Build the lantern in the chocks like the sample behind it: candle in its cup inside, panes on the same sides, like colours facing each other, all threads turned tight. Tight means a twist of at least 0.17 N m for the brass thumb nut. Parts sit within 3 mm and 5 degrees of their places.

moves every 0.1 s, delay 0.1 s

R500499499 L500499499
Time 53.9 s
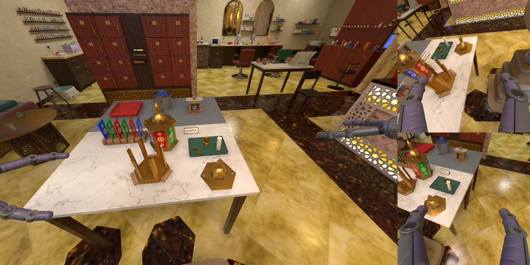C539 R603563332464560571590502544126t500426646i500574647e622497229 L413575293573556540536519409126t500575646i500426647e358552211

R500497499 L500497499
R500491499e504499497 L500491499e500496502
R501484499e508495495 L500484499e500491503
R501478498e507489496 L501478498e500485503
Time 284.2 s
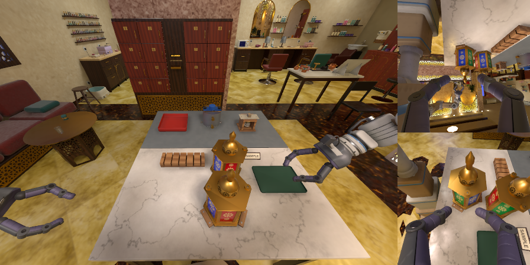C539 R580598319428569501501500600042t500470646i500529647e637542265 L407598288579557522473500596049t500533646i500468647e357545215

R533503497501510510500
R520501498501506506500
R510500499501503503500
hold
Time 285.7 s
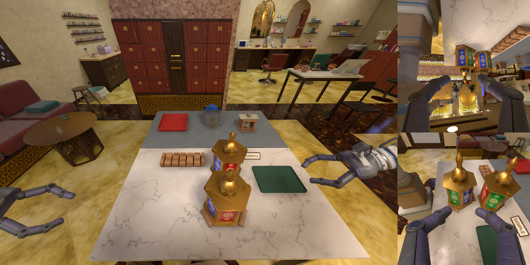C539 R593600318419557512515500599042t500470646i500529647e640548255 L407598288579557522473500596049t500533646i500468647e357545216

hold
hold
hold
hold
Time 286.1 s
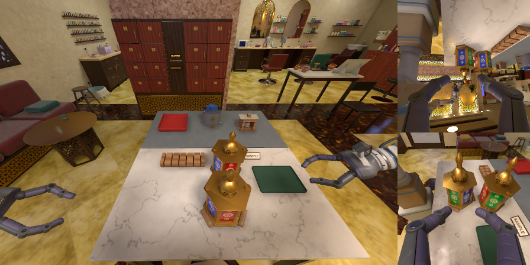C539 R593600318419557512515500599042t500470646i500529647e640548255 L407598288579557522473500596049t500533646i500468647e357545216

done
